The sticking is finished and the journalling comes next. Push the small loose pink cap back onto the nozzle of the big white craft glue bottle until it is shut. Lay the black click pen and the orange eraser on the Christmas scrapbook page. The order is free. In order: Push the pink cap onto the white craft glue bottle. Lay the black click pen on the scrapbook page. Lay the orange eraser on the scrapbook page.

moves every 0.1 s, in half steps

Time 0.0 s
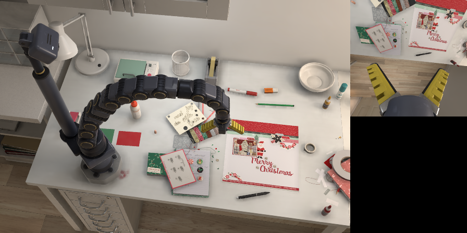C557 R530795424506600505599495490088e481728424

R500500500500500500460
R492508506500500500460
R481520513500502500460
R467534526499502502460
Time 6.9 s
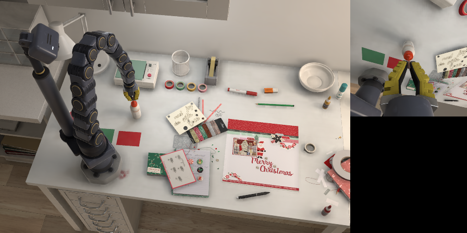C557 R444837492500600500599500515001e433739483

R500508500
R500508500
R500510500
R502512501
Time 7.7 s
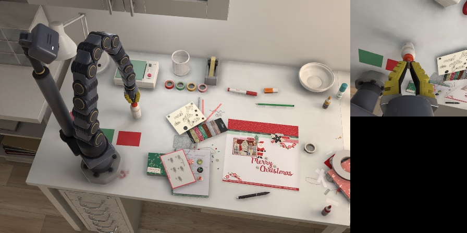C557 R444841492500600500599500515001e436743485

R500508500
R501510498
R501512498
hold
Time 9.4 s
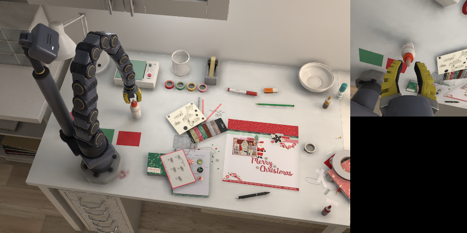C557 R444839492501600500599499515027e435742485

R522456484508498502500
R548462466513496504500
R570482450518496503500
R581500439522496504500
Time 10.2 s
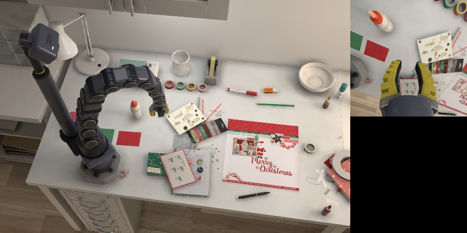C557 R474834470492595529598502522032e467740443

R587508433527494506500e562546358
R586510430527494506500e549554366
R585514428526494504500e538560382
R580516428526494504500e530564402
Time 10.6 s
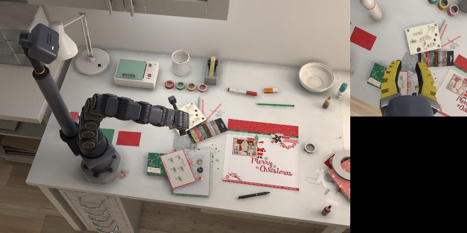C557 R493837455486587548596500527032e479752414

R577518427525494506500e528562427
R570520427524498505500e533554454
R555516444516512501500e519536466
R541512462510528495500e496522465
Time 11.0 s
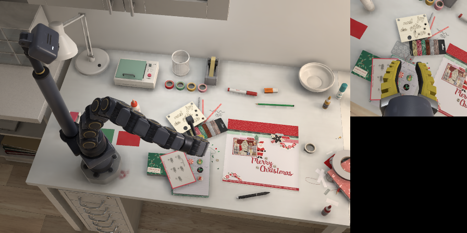C557 R507840441487578561598499522032e484763401

R533510468508534494500
R531510468507536496500
R531512466507538496500
R529512465508536494500e483518466
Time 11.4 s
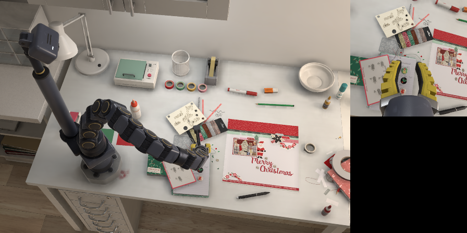C557 R513843434508574567600495495032e480768393

R529512465508536494500e488514469
R530514463506536494500e488514471
R530512463506536494500e485518474
R531512461508536494500e484522476
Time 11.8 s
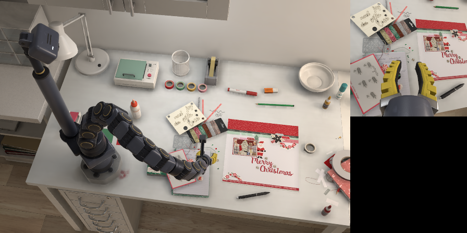C557 R520846427529570566594491468032e477771387

R528514463508536494500e486522479
R528516463507536496500e487522481
R529516461507536496500e488524484
R529514461508536494500e490524486
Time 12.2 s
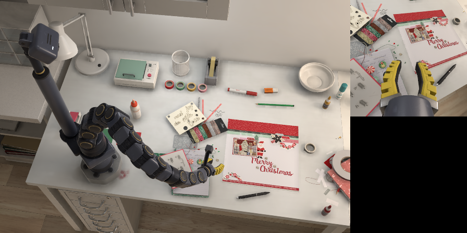C557 R526849418548564560582491443032e475776383

R529514461508536494500e488526490
R529516461506536494500e489526495
R529518461506536494500e492526498
R527518460507536496500e493528502
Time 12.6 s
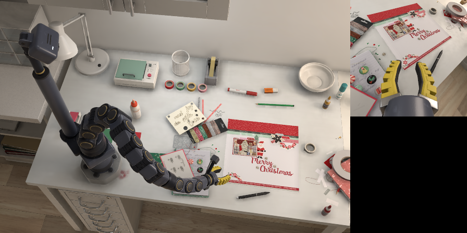C557 R533853410565559547563492423032e473782381

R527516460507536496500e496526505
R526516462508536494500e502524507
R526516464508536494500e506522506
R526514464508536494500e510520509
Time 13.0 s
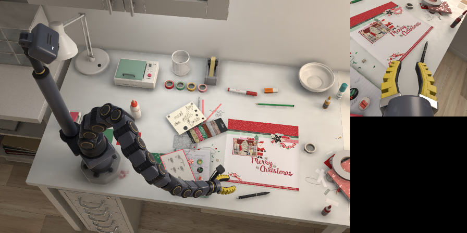C557 R539856401578554532540496408032e473787383

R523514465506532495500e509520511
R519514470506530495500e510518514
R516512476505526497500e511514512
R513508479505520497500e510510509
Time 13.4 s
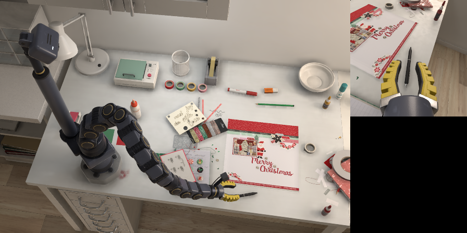C557 R543859395584551517520499402032e476791385

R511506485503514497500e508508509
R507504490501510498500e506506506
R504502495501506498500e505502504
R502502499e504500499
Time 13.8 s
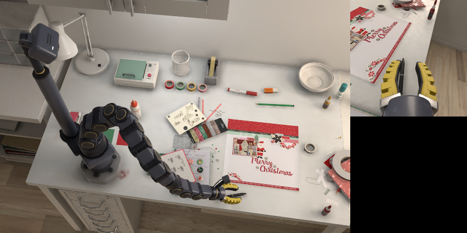C557 R544860393586550512514500401032e477792386

hold
hold
hold
R482502499
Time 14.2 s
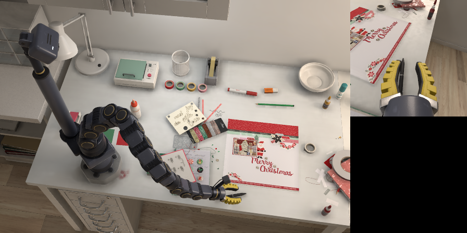C557 R544860393586549512514500401032e478792386

R463506499499496502500e471500470
R448508501500494500500e463502455
R437508500500494500500e456504451
R440508498500494500500e459504456
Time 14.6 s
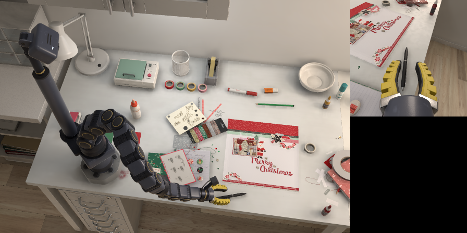C557 R532861393586550515517500401032e470793378

R449508501502492501500e467504463
R462506501e477502474
R472504502500496500500e484502483
R484502499
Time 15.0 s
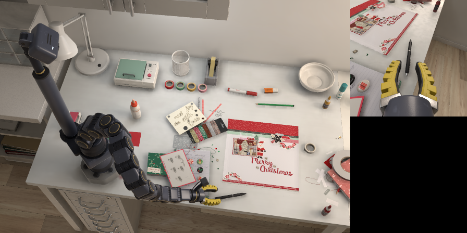C557 R525863394585550518521500402032e464794372

hold
hold
R500500500
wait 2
R506510500
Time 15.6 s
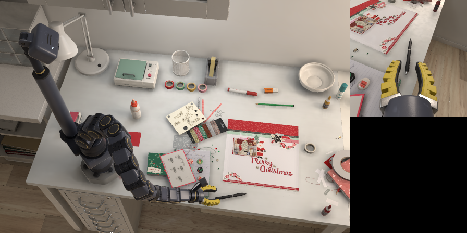C557 R525863393585549518521500402032e464794372

R510520501
R512526502
R512528502
R510526503
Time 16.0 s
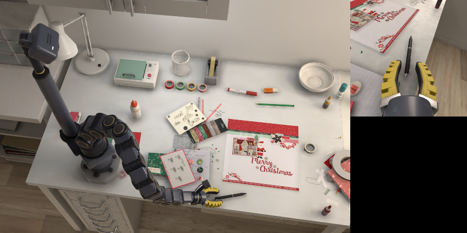C557 R527869394585550518521500402032e469798374

R504520501
R502512501
hold
R500502500499500502467
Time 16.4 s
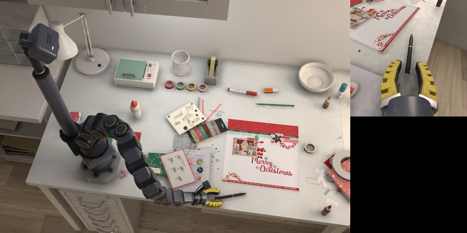C557 R527870394585550518521500402032e470800375

hold
hold
hold
hold
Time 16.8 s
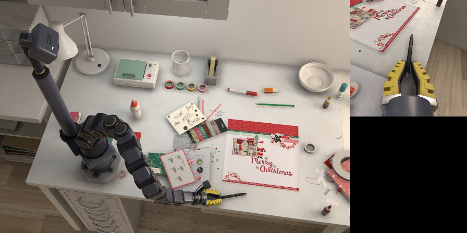C557 R527870394585550518521500402007e470799375

R501504498
hold
hold
R500486500
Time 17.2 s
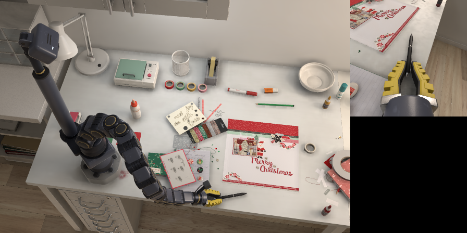C557 R527870394585550518521500402006e470799375

R505466506
R518456522
R527458542
R529468550
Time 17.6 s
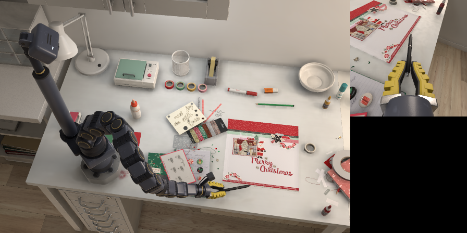C557 R531861400585550518521500402006e470793377

R529480549
R524488537e524492530
R515492526e519494520
R508496515e511498512
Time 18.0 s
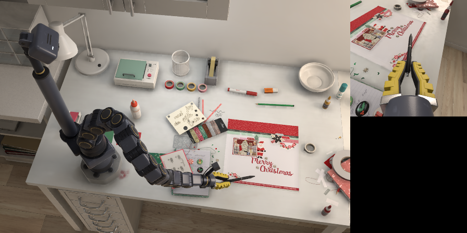C557 R536859407585550518521500402006e474791384

R505498506e505500506
Re501500502
R500500500
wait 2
R504498507494498498500
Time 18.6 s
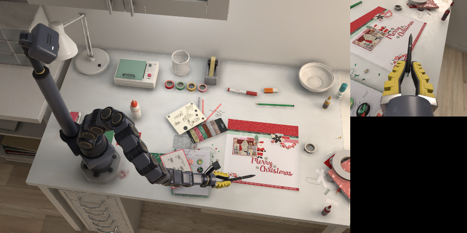C557 R536859408585550518521499402006e474791385

R507496517489492497500
R512494529483488495500
R516492536477484493500
R519490541473482492500
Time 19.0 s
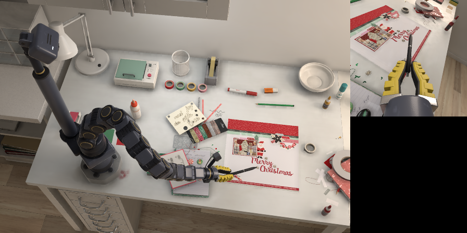C557 R539857414585549519531484406006e477790389

R520490546469480491500
R521490548469480491500e533490542
R523488549471480491500
R523488549471480491500
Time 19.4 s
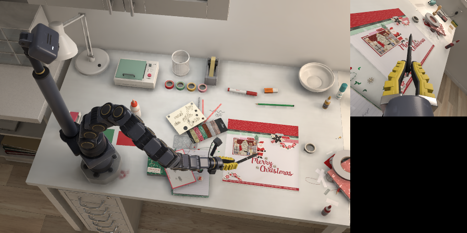C557 R544855425585548522542462418006e483788397

R521490548469480491500
R519490548469480491500
R520490546469480491500
R520490544472480489500
